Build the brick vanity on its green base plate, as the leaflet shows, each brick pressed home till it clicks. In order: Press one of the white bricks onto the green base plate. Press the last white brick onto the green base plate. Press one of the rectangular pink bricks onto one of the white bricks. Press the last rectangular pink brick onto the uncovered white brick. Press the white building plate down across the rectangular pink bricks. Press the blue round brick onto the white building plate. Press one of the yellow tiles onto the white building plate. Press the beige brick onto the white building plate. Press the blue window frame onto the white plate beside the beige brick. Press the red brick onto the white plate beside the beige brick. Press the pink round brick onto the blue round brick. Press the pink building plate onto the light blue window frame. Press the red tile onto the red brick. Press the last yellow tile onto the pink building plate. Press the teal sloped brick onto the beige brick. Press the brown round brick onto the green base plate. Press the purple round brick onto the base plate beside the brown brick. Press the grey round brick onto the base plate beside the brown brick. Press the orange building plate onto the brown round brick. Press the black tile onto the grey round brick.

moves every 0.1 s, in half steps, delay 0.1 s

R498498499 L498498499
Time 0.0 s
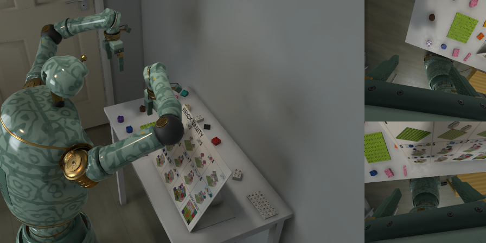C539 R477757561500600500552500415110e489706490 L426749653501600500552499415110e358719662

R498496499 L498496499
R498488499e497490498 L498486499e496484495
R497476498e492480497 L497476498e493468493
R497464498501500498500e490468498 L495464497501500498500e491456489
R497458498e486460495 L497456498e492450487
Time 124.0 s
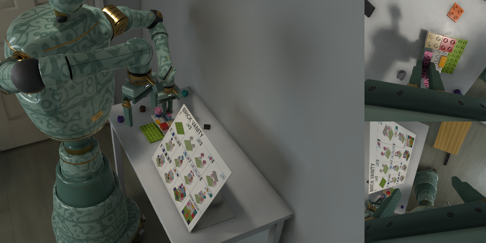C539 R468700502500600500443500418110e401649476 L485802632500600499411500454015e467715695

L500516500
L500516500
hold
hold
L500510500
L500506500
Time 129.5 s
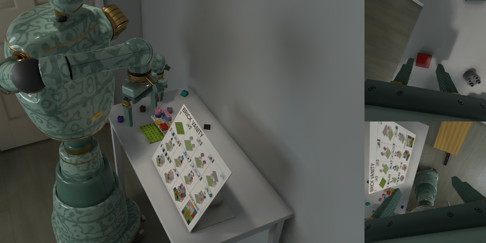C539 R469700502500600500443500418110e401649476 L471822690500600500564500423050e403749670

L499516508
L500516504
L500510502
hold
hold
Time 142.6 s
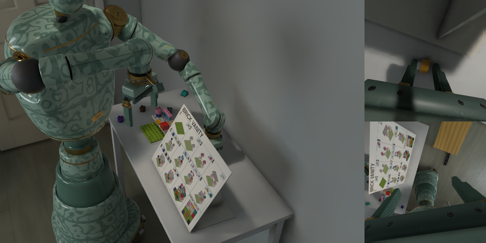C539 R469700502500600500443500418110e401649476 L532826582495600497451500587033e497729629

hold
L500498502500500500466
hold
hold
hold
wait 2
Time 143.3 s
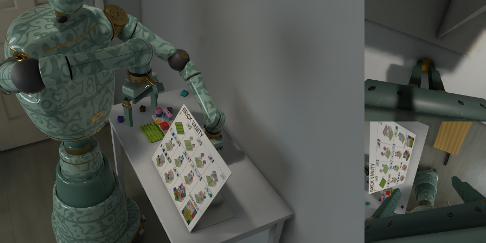C539 R469700502500600500443500418110e401649476 L532826582495600497451500587015e497729630

L500498500
L500486502
L497470508
L487456533
L476446562500498500500
L466442585500486502500
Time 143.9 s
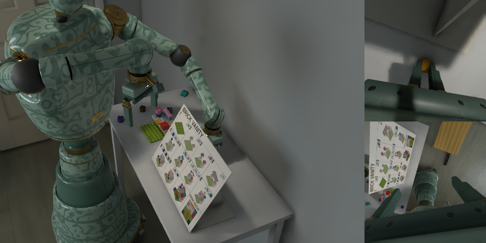C539 R469701502500600500443500418110e401649476 L531820585496600497451501587015e499725637

L462444591500470502500
L460452583500444502500
L459458571500422502500
L460462561500412502500
L459464556500410502500e478458566
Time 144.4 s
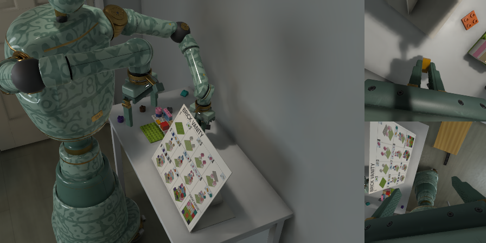C539 R469700502500600500443500418110e401649476 L522806606498600495422501563015e498713665

L459466553500416502500e477460558
L460466547500424500500
L467474535500444500500
L474482526500466502500
L487490513500484502500
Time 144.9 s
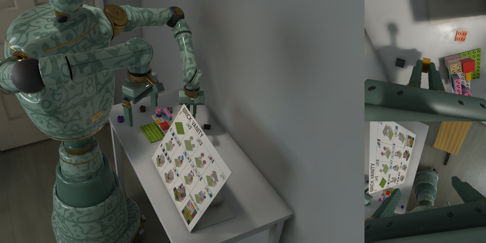C539 R468700502500600500443500418110e401649476 L511797619501600494400501497015e491703680

hold
hold
L500500500
Le496506504
L498500500e489516507
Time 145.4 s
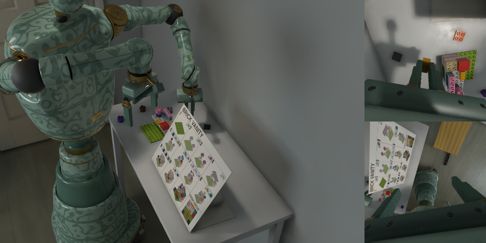C539 R469700502500600500443500418110e401649476 L510796620501600494401500490015e490702681

Le485522509
Le485524509
Le485524509
Le483526509
Le481528506
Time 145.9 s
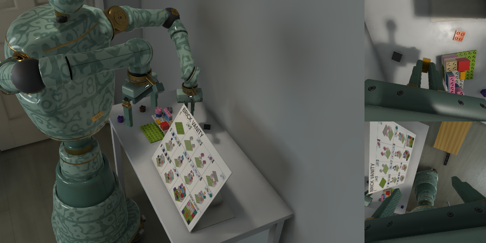C539 R469701502500600500443500418110e401649476 L510796620501600494400500490015e487707684

L498500500e479530506
Le477532506
Le476538504
L500500498e472544503
Le468550499
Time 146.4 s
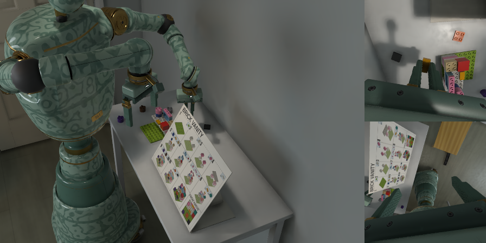C539 R469701502500600500443500418110e401649476 L510796620501600494401500490015e481716685

Le462554497
L498500498e457562490
Le451568484
L498500498500502500500e448572475
Le447572467
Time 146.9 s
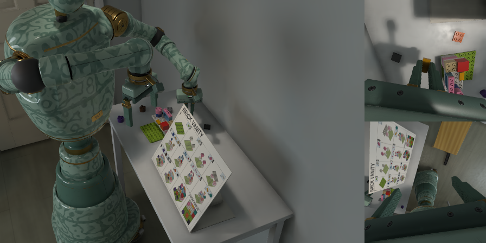C539 R469700502500600500443500418110e401649476 L510796620501600494401500490015e470731684

Le462552472
hold
hold
hold
L496490502500496500500
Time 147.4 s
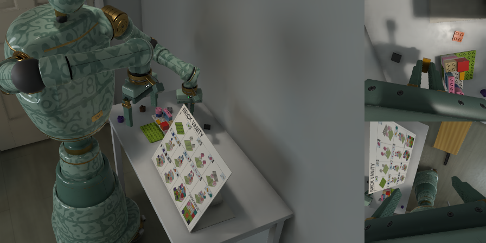C539 R469700502500600500443500418110e401649476 L510796620501600494400500490015e462741679

L487482507500492500500
L466482517500486500500e480486526
L445484527500478500500e460484539
L424490537500466500500e440482547
L414498540500460502500e424484545
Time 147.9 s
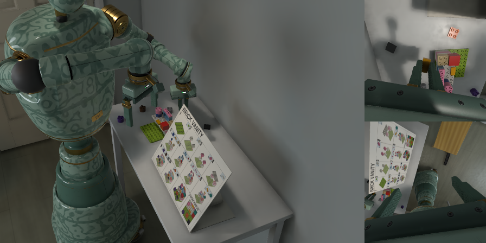C539 R469701502500600500443500418110e401649476 L501792625502600494403501477015e458738684

L420510539500464502500e420490535
L435518532502472500500e426496521
L462522519502484500500e451504506
L485522507
L496514502
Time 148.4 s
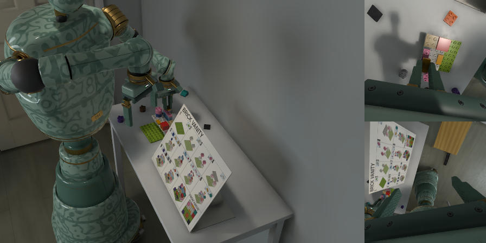C539 R468700502500600500443500418110e401649476 L485796632503600495412500453015e439736692

L498504500
hold
hold
L502504502498500500500
L506510505
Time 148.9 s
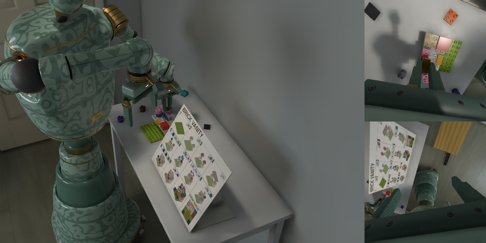C539 R468700502500600500443500418110e401649476 L485797633503600495411500453015e438737692

L504512504
L500512502
L498510500
L500508500
hold
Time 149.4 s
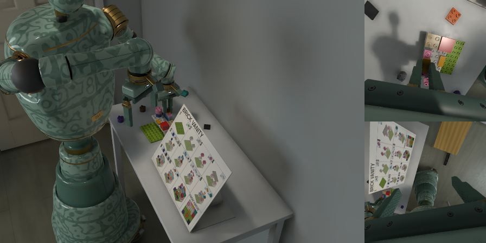C539 R469700502500600500443500418110e401649476 L486800633503600494411500453015e437738691

hold
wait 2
L500500502
L500498502
L500500502
L500504502
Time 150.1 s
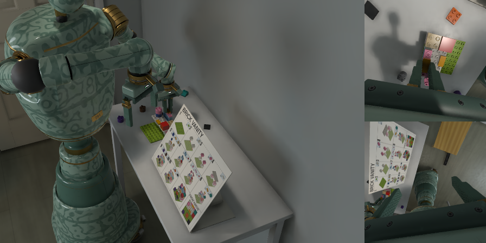C539 R469701502500600500443500418110e401649476 L486800633503600494411500453015e437738691

L500506500
L500510500
L500514500
L500512500
hold
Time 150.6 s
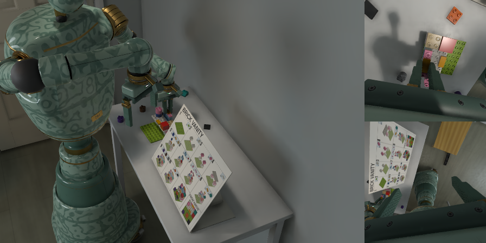C539 R468700502500600500443500418110e401649476 L486801634503600494412500453015e437738691

L500510500
L500504500
L500500500
hold
hold
L500500500498500500510
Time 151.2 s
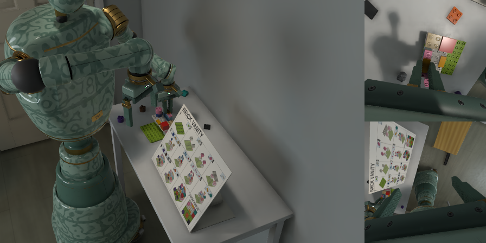C539 R469700502500600500443500418110e401649476 L486801634503600494411500453015e437738691

hold
hold
hold
L498496500
L500484500502500500500
L502470504502496500500e505492507
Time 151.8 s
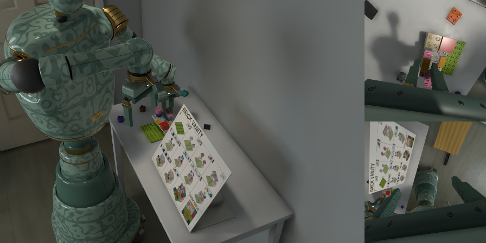C539 R469700502500600500443500418110e401649476 L486801633503600494412500453025e437738691

L508456525498480498500e489482515
L511448551496460498525e467470527
L519460580494438495500e442472523
L525480601495422493500e425486509
L528492611495414491500e422500495
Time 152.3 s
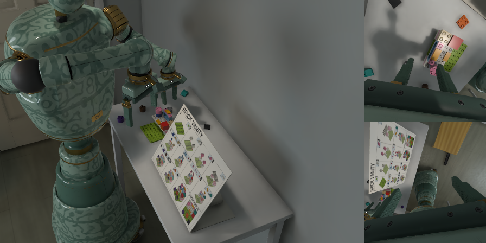C539 R469700502500600500443500418110e401649476 L488791643507600493427500431050e431733696

L526500609497412490500
L525506605499412490500
L525510603499414488500
L525520603501412488500e477530470
L527534601505412488500e493540463
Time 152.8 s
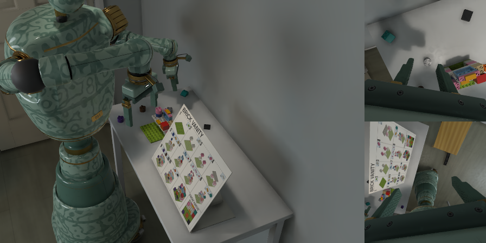C539 R469700502500600500443500418110e401649476 L496790672519598499498499400050e416734693

L528556593507412489500e510550455
L525576581507416491500
L521586560507426493500
L518584542507440495500
L512564523506464497500
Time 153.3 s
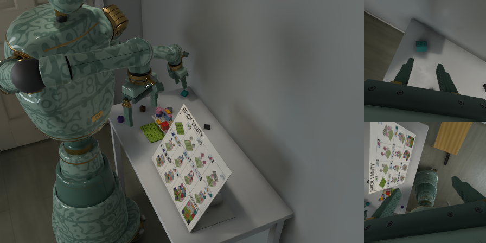C539 R469700502500600500443500418110e401649476 L502806695520596519569500427050e419746681

L507540513504482496500
L501520506
hold
hold
hold
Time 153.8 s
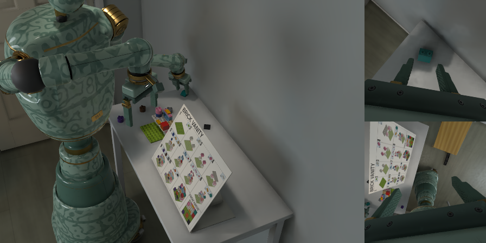C539 R468700502500600500443500418110e401649476 L504816699518595525581500441050e423751676

L500504500
L500510504
L501520506
L501526508
L501522506
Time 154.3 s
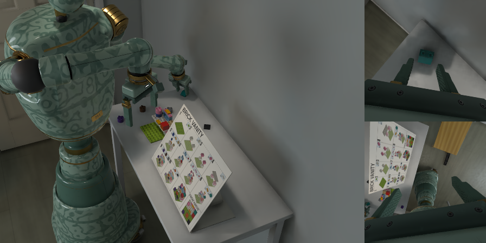C539 R469700502500600500443500418110e401649476 L504820699518595525580500441050e424751676

L502514504
hold
hold
L500500500
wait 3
L500498500500500500460
L498500500500500500460
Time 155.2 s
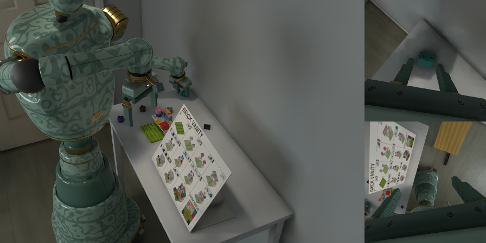C539 R469700502500600500443500418110e401649476 L505822700519595525580500441050e426751676

L498500500500500500465
hold
L500498500
L498486496
L495470488
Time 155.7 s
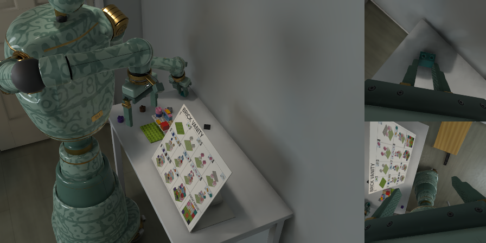C539 R469700502500600500443500418110e401649476 L505822700518595525580500441030e425751676

L489448463500506500500
L486430438500510500500
L481420420500512500500
L480418412500516502500
L480418406500518502500e481504488
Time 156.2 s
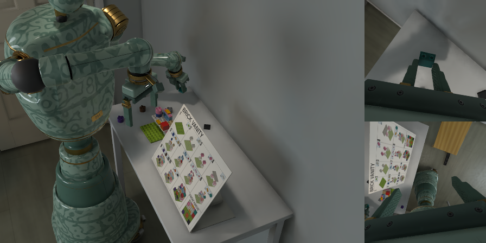C539 R468700502500600500443500418110e401649476 L501805686521595524576500435030e418751674

L481420400500520502500
L480428394498520500500
L478442388498520500500
L475462381500520502500
L475478375500522502500e507526446
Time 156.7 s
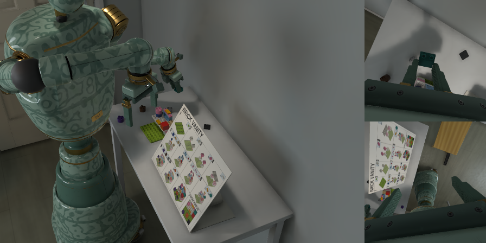C539 R468700502500600500443500418110e401649476 L495787658525595520563500422030e415754668

L473496373500520500500e503524446
L473512375498518500500e501520450
L474526383498516500500e502514460
L479534402498512500500e504508476
L485538440498508500500
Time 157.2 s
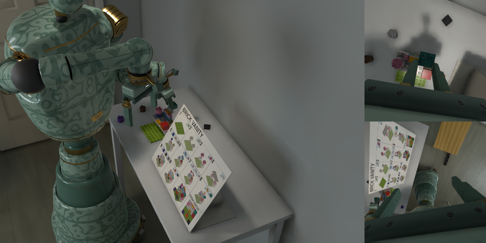C539 R469700502500600500443500418110e401649476 L488789626527595516549500413030e415760655

L494534477
L498520496
L500506500
hold
hold
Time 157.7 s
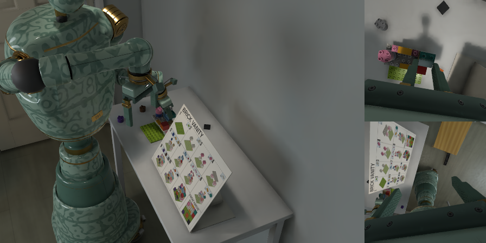C539 R469700502500600500443500418110e401649476 L487795620528595514547499412030e416760655

L500504502
L500514504500502502500
L498528504
L498536502
L498532502e508494521
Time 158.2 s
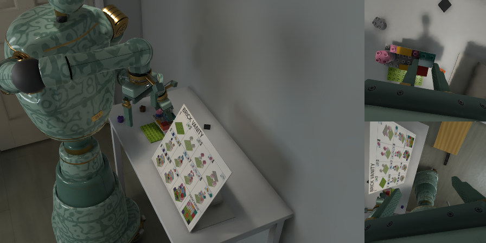C539 R469700502500600500443500418110e401649476 L487799621527595514546500411030e417759657

L498526502e509494517
L498516500e503496510
L498508500e502498504
Le500500502
hold
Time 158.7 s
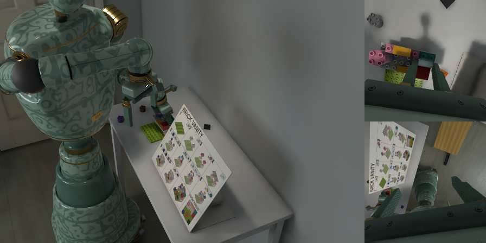C539 R468700502500600500443500418110e401649476 L487804621528595514546500411030e418758661

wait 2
L498500500
L498498500500500500500
hold
L498502502
L498506502
L500510500
L500514500
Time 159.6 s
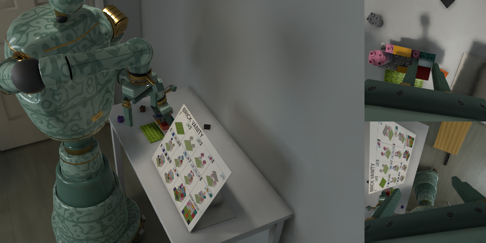C539 R468700502500600500443500418110e401649476 L487804621528595514546499411030e418758661

L500516500
L500516500
hold
L498512500
L498508500
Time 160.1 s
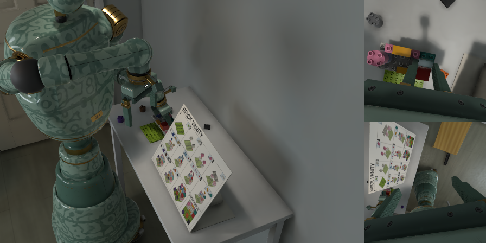C539 R468700502500600500443500418110e401649476 L487805621529595515546500411030e418758661

L500502500
L500500500
hold
L498500500
hold
hold
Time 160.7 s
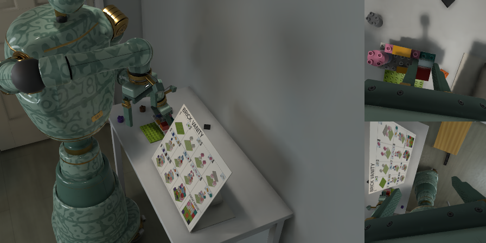C539 R469700502500600500443500418110e401649476 L487805621528595514546500411030e417758661

hold
L500500500500500502510
hold
L500500500500500500500
hold
L500498502
L500486500
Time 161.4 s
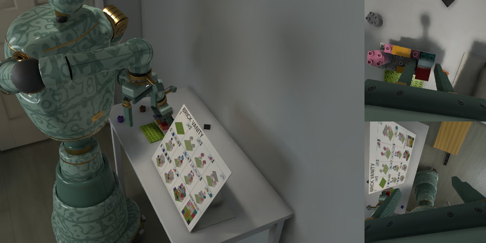C539 R469700502500600500443500418110e401649476 L487805621528595514546500411040e418758661

L498472498e497502492
L489448491e488506475
L478426482500500500509e472510451
L454438498e454496476
L432468524500496500500e438474524
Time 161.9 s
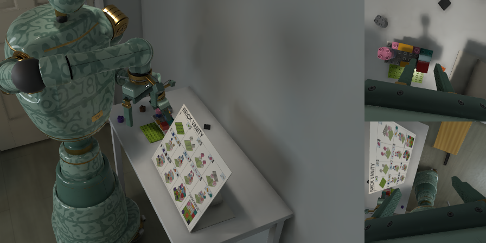C539 R469700502500600500443500418110e401649476 L484795619528595514546499411042e414760655

L435496550500470500500e428468520
L452512568502434500500e428478479
L463518575502414502500e435488446
L465520575502412502500e454492454
L462522589502438500500
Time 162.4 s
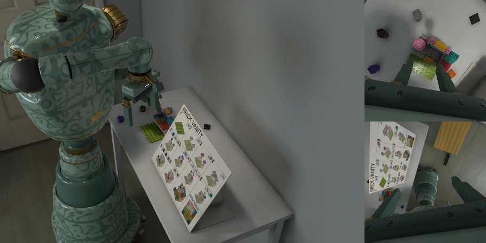C539 R468700502500600500443500418110e401649476 L470793633520595523577500436049e397754653

L458526609500472500500
L452536612
L449548602
L451564572
L456578542502500500500e487462533
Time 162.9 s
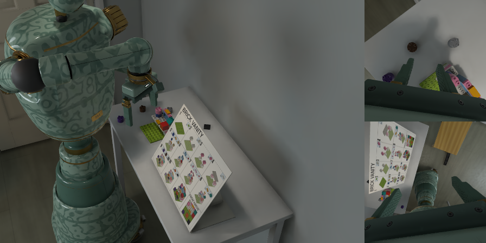C539 R468700502500600500443500418110e401649476 L459802659512595528592500460049e385739669

L472568520e501488514
L489544511
L499522506
hold
hold
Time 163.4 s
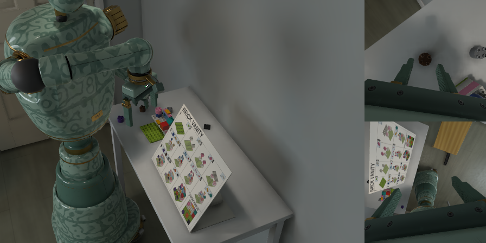C539 R469700502500600500443500418110e401649476 L453816666512595529592500460049e385734673

L500504502
L501512506500498500500
L503520510
L503526512
L501524510
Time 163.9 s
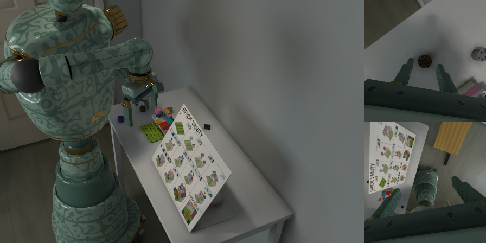C539 R468700502500600500443500418110e401649476 L453819667512595529592500461049e386735673

L501516506
hold
L500502500498500500460
L500500500498500500460
L498500500500500500460
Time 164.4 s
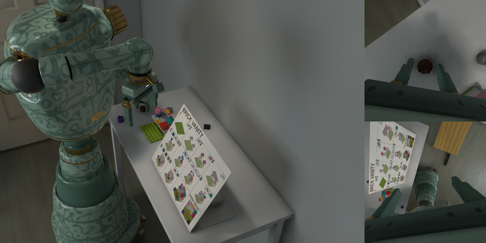C539 R469700502500600500443500418110e401649476 L454823668512595528592500461041e387736674

hold
L500496498
L498486496
L495478486500502500500
L492474457500510500500e489496493
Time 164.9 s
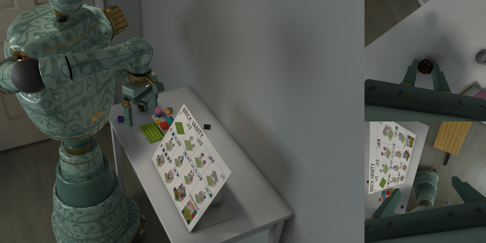C539 R469700502500600500443500418110e401649476 L453822668512595528592500461030e387736674

L489472425500522500500e487502485
L487476400500532500500e486508475
L486482386500538500500e490514473
L491484383500542498500e500520474
L497486383500544498500e511528473
